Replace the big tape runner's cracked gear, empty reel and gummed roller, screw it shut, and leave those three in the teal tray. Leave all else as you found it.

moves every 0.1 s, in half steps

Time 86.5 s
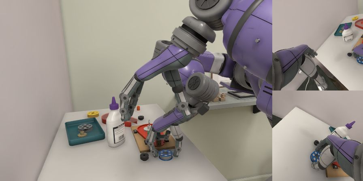C514 R515584407500600500402500520042t515518624i524575625m507576625r490540566e525517473 L506536360500600500598500480096t515512623i521394624m504394625r487393622e576526310

Rt500504500i500496500m500495500
Rt500504500i500496500m500495500
Rt500499500i500496500m499500500
Rt500502500i499500500m500499500
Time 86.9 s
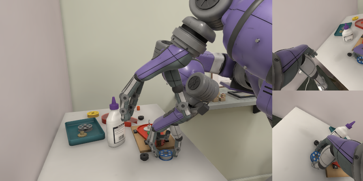C514 R515584407500600500402500520037t515520625i524571625m507572625r490540566e525517473 L506536360500600500598500480096t515512623i521394624m504394625r487393622e576526310

Rt501508499i499499500m500497499r500500499
Rt501514497i499496499m500494498r500500497
Rt501515497i500493499m500493498
Rr500500497
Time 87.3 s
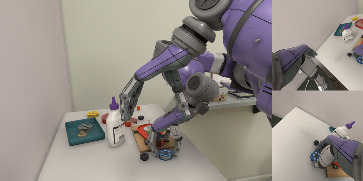C514 R515584407500600500402500520035t515522624i524571625m507572625r490540563e525517473 L506536360500600500598500480096t515512623i521394624m504394625r487393622e576526310

R499492502t500514497i499492498m499491498r500500497
R499478502
R496460513r500500497
R493446532
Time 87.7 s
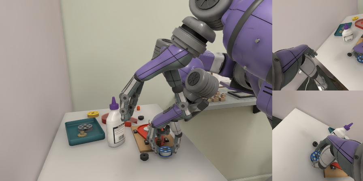C514 R515580408500600500402500520034t515522624i523570625m506571625r490541560e525514475 L506536360500600500598500480096t515512623i521394624m504394625r487393622e576526310

R487440554t501515497m500493498r500501497
R484442570500502500500
R482452582
R482464587i500494499r500501499
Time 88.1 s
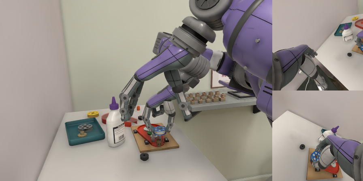C514 R512568421500600500402500521034t515522624i523570625m506571625r490541557e528508490 L506536360500600500598500480096t515512623i521394624m504394625r487393622e576526310

R482484582e522490587
R485504568
R490518544500502500500
R496522522
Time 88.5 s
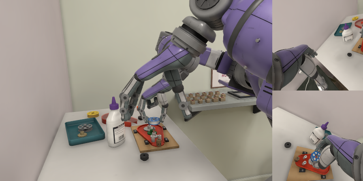C514 R509568435500600500402500521034t515522624i524570625m506571625r490542556e532509505 L506536361500600500598500480096t515512623i521394624m504394625r487393622e576526310

R498516508
hold
hold
hold
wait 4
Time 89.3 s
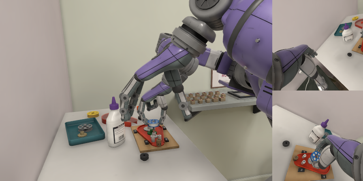C514 R509570436500600500402500522034t515522624i524570625m506571625r490542556e531510506 L506536360500600500598500480096t515512623i521394624m504394625r487393622e576526310

R497514501
R497530501
R498536499
R500530500
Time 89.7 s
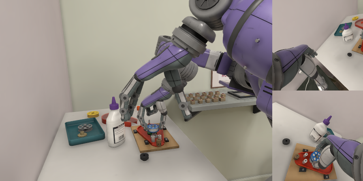C514 R508575436500600500402500522034t515522624i524570625m506571625r490542556e530512505 L506536360500600500598500480096t515512623i521394624m504394625r487393622e576526310

R500522500
R500514500
R500508500
hold
hold
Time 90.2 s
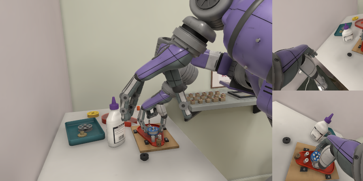C514 R508577436500600500402500522034t515522624i524570625m506571625r490542556e530514505 L506536360500600500598500480096t515512623i521394624m504394625r487393622e576526310

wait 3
R499504502
R497502501
R498502499
R502502496
R504502497
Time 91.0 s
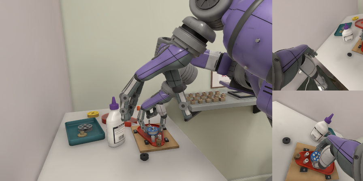C514 R508577436500600500402500522034t515522624i524570625m506571625r490542556e530514505 L506536360500600500598500480096t515512623i521394624m504394625r487393622e576526310

R504502500
R504502502
R503502504
R498502504
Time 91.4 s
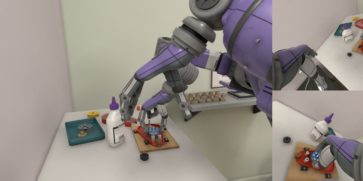C514 R509577436500600500402500522034t515522624i524570625m506571625r490542556e530514505 L506536360500600500598500480096t515512623i521394624m504394625r487393622e576526310

R496500503
R496500500
R496500498
R499502497
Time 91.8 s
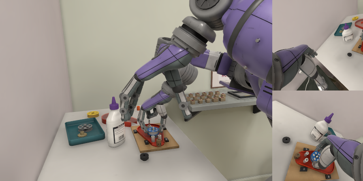C514 R508577436500600500402500522034t515522624i524570625m506571625r490542556e530514505 L506536360500600500598500480096t515512623i521394624m504394625r487393622e576526310

R501504498
hold
hold
hold
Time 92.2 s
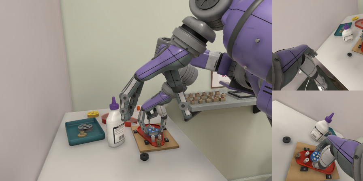C514 R508578436500600500402500522034t515522624i524570625m506571625r490542556e530514505 L506536360500600500598500480096t515512623i521394624m504394625r487393622e576526310

R500506500
R500512500
R500512500
R498508499
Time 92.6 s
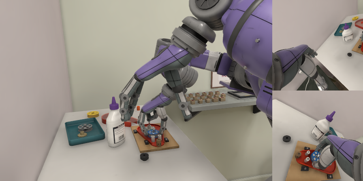C514 R508579436500600500402500522034t515522624i524570625m506571625r490542556e529515505 L506536360500600500598500480096t515512623i521394624m504394625r487393622e576526310

hold
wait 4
Rt500511498i499495499m500494498r500501499
R500502500500498500500t500504500i500498500m500498500r500501500
Rt500499500i500501500m500501500r500499500
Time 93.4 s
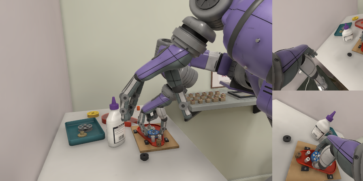C514 R508580436500600500402500521036t514520625i524570625m506571626r490543556e529516505 L506536360500600500598500480096t515512623i521394624m504394625r487393622e576526310

R500502500500500500500t500499500i500502500m500502500r500499501
Rt500499500i500502500m500502500
R499498502t500498500i500503500m500502500
R500482500t500495500i500506500m500505500r500500501
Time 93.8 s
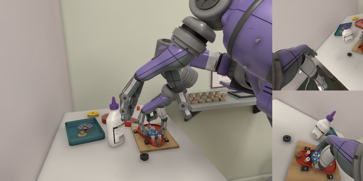C514 R508579436500600500402500521041t514518625i524574625m506574626r490542557e529516505 L506536360500600500598500480096t515512623i521394624m504394625r487393622e576526310

R496464505500502500500t501490500i500511500m500510500r500499505
R477456524500506500500t501488500i500513500m500513500r500498506
R453456551500512500500r500499506
R437468570500514500500i500505500r500499504
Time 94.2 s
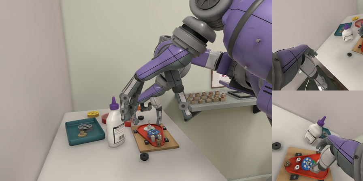C514 R502571443500600500404500527066t515506625i524587625m506587626r490540564e532512510 L506536360500600500598500480096t515512623i521394624m504394625r487393622e576526310

R429480577500514500500r500500503
R426490580500514500500e526502548
R427494578502514501500
R428498579502514501500
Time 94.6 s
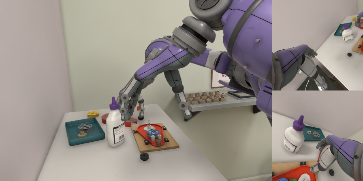C514 R487569459500600500407500536068t515505625i524588626m506588626r490540566e537513520 L506536360500600500598500480096t515512623i521394624m504394625r487393622e576525310

R427502582500514500500
R428504580500514500500
R426504580501514503500
R427506578501514503500
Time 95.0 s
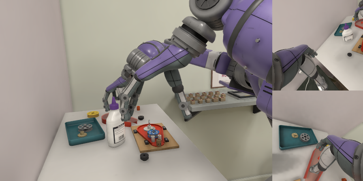C514 R472569476500600500411500545068t515505625i524588626m506588626r490540566e540516525 L506536360500600500598500480096t515512623i521394624m504394625r487393622e576526310

R426508580500514500500
R428508579500514500500
R428510579501516503500
R429512577501514503500
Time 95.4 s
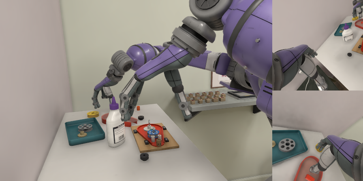C514 R457571492500600500416500555068t515505625i524588625m506588626r490540566e539519525 L506536360500600500598500480096t515512623i521394624m504394625r487393622e576526310

R427512578501514503500
R435510569500514500500
R444510560500514500500
R460508541501514503500
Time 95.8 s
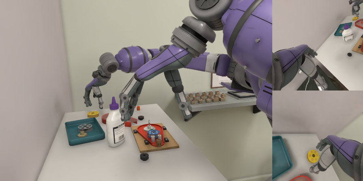C514 R444573506501600500422501563068t515505625i524588625m506588626r490540566e534523520 L506536360500600500598500480096t515512623i521394624m504394625r487393622e576525310

R475504524501514503500
R488502510
R496500500
hold
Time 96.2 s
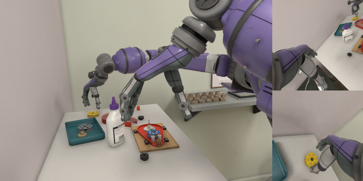C514 R442574508500600500425500566068t515505625i524588625m506588626r490540566e532524516 L506536360500600500598500480096t515512623i521394624m504394625r487393622e576525310

hold
hold
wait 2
R499518502
R497536501
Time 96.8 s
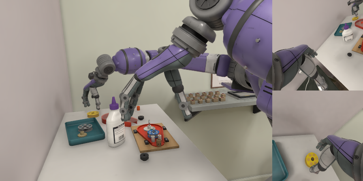C514 R442576508500600500425500566068t515505625i524588625m506588626r490540566e532524517 L506536360500600500598500480096t515512623i521394624m504394625r487393622e576525310

R499546502
R500540500
R500528500
R500518500
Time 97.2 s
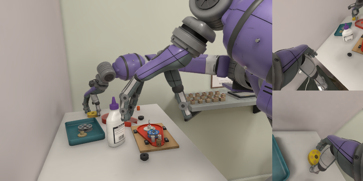C514 R442583508500600500425500566068t515505625i524588625m506588626r490540566e532528517 L506536360500600500598500480096t515512623i521394624m504394625r487393622e576526310

hold
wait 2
Rt500502500i500498500m500497500
Rt500504500i500495500m500495500
Rm500495500
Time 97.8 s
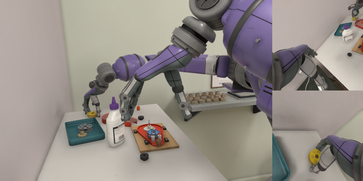C514 R442584508500600500425500566064t515507625i524586625m506585626r490540566e532529517 L506536360500600500598500480096t515512623i521394624m504394625r487393622e576525310

Rt500504500i500495500m500495500
Rt500503500i500495500m500495500
Rt500504500i500495500m500495500
Rt500504500i500495500m500495500
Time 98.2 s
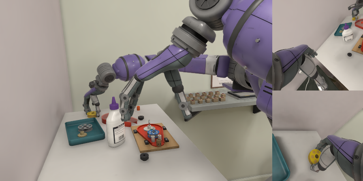C514 R442584508500600500425500566053t515511625i524579626m506579626r490540566e532529517 L506536360500600500598500480096t515512623i521394624m504394625r487393622e576525310

Rt500499500i500495500m500499500
Rt500502500i500499500m500499500
Rt500508500i499498500m500496499r500500499
Rt500515498i499496499m500494498r500500497
Rt501516498i499494499m500493498
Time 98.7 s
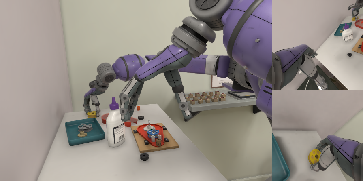C514 R442584508500600500425500566050t515513625i524578625m506578625r490540564e532529517 L506536360500600500598500480096t515512623i521394624m504394625r487393622e576525310

R500498500t501516498i499492499m500491498r500500497
R504484497t501515498r500500497
R512468490500498500500
R531458473500494500500r500500497e517466524 Le500502500
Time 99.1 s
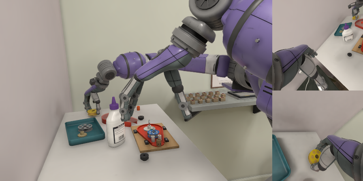C514 R443580507500600500425500566050t515513624i523577625m506577625r490540560e533527517 L506536360500600500598500480096t515512623i521394624m504394625r487393622e576525310

R553456455500490500500
R571460441500488500500r500501497
R576466435500488500500
R580472432501488498500
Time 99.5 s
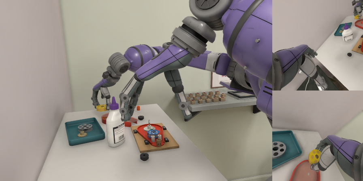C514 R457572495499600500419499559050t515513624i523577625m506577625r490541557e538520525 L506536360500600500598500480096t515512623i521394624m504394625r487393622e576526310

R579474429499490497500r500501499
R581478430499490497500
R581480430499488497500
R580484432499488497500t500515498r499501499
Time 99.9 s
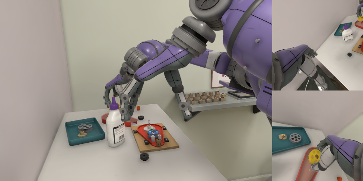C514 R474567481500600500415499553050t515513624i523577625m506577625r490542556e542516528 L506536360500600500598500480096t515512623i521394624m504394625r487393622e576526310

R581488430498488499500
R582490428500488500500e498476486
R582494428501490498500
R579498429499490497500
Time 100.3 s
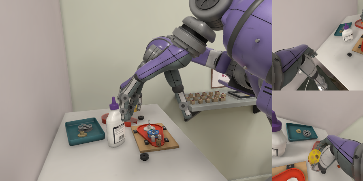C514 R490566466499600501411499546050t515512624i523577625m506577625r489543556e542512526 L506536360500600500598500480096t515512623i521394624m504394625r487393622e576526310

R578502431499488497500
R572510439501488498500
R558516450500488500500
R539518466498488499500
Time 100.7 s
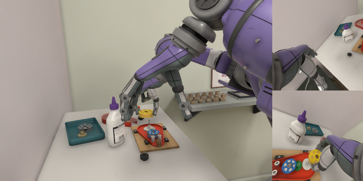C514 R504568455499600501408499538050t515512624i523577625m506577625r489543556e538511520 L506536360500600500598500480096t515512623i521394624m504394625r487393622e576526310

R520516481498490499500
R508510493499494497500
hold
hold
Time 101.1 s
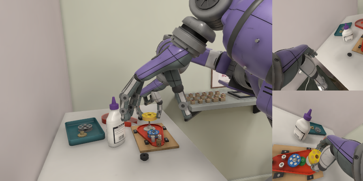C514 R506570453500600500406500535050t515512624i523577625m506577625r489543556e537512519 L506536360500600500598500480096t515512623i521394624m504394625r487393622e576526310

hold
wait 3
R498514499
R496528500
R497536501
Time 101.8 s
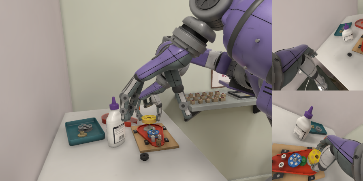C514 R505573453500600500406500535050t515512624i523577625m506577625r489543556e537513519 L506536360500600500598500480096t515512623i521394624m504394625r487393622e576526310

R500532500
R500522500
R500514500
R500508500
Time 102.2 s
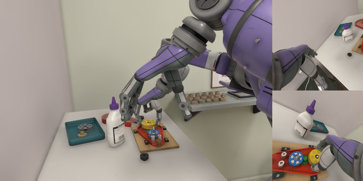C514 R505578453500600500406500535050t515512624i523577625m506577625r489543556e536516519 L506536360500600500598500480096t515512623i521394624m504394625r487393622e576526310

hold
hold
hold
R500504500
R500510500
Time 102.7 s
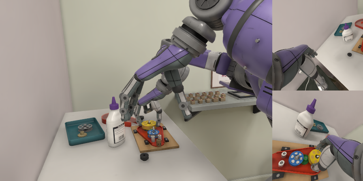C514 R505578453500600500406500535050t515512624i523577625m506577625r489543556e536516519 L506536360500600500598500480096t515512623i521394624m504394625r487393622e576526310

R500512500
R500510500
hold
hold
R500502500500498500500t501512499i500495499m500494499
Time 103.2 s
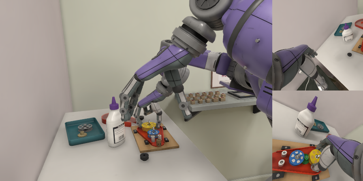C514 R505580453500600500406500535050t515512624i523577625m506577625r489543556e535517519 L506536360500600500598500480096t515512623i521394624m504394625r487393622e576526310

Rt500504500i500498500m500498500
Rt500499500i500501500m500501500
R500502500500502500500t500499500i500501500m500501500
Rt500498500i500502500m500502500
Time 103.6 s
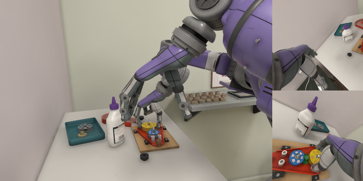C514 R505580453500600500406500534053t515511624i524578625m506578625r489543556e535517519 L506536360500600500598500480096t515512623i521394624m504394625r487393622e576526310

R500498500t500498500i500503500m500502500
R500488500t500495500i500507500m500507500r500499502e504484497
R500478500i500507500m500507500r500499505e506478501
R500470500t500498500r501497506e507478499
